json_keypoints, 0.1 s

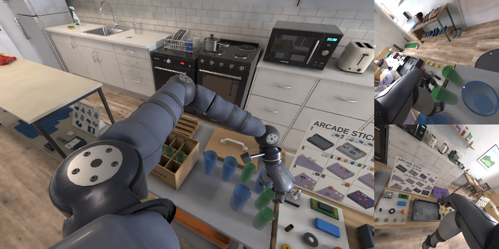R 451 -217 1270, 0 0 -100, 100 0 0, 96, tips 15 -12 123, 21 106 124, 4 106 125, -13 107 122, -28 104 102. L 486 104 912, 0 0 -100, 11 99 0, 22, tips 15 -21 124, 16 -72 125, 6 -44 72, -10 -41 63, -21 -40 57. Base. Head 54 42. Camera 99 68 1474, 43 60 -67, 81 -58 0
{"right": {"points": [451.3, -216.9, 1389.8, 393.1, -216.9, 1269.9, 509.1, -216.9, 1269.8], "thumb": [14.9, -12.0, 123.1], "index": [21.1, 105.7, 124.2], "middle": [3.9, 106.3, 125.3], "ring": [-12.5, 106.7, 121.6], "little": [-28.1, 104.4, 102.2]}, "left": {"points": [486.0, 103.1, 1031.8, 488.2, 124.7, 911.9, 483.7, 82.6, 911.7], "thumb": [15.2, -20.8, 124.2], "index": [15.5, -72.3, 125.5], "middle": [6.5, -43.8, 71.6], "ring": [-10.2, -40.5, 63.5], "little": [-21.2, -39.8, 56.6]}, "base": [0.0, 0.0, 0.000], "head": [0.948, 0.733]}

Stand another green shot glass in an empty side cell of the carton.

{"right": {"points": [450.8, -217.0, 1390.2, 392.7, -217.0, 1270.2, 508.7, -216.9, 1270.2]}, "left": {"points": [485.5, 102.2, 1065.6, 487.0, 116.6, 945.7, 484.0, 89.1, 945.6], "thumb": [16.1, -35.0, 121.3], "index": [17.2, -57.5, 122.4], "middle": [6.5, -43.8, 68.6], "ring": [-10.2, -40.5, 60.5], "little": [-20.3, -40.2, 54.8]}, "head": [0.946, 0.733]}
